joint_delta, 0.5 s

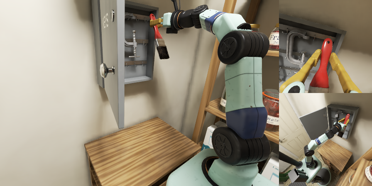R joints 25 11 63 -127 -30 -49, 516 -113 1584, 100 -2 -4, -2 -100 -2, 25. Torso joints 939. Camera -4 343 1519, 75 -55 -38, -57 -82 5

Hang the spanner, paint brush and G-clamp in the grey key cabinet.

R489546423433474573475
